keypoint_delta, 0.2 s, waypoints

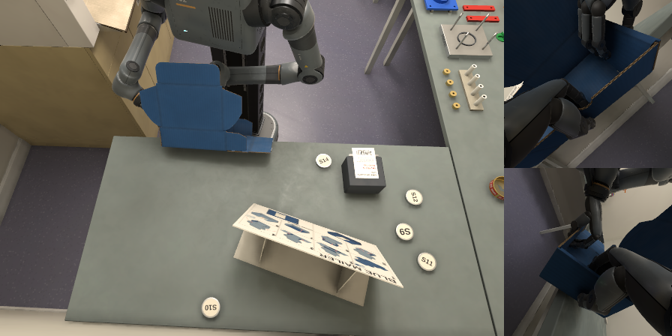R -312 978 597, 18 75 -64, 98 -21 3, 29, tips 16 26 123, 26 71 124, 6 72 124, -15 71 120. L -170 1036 634, 2 91 -42, 18 41 89, 0, tips 17 -40 122, 24 -54 122, 6 -54 123, -13 -53 120. Base. Camera 1020, -1 91 41, 100 1 0

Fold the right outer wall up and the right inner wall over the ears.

R517502495483497504445513497t501509499i500494500m500496500r500500500 L500500497498502503498502503t504477490i499514494m500507497r500501500 B500500499
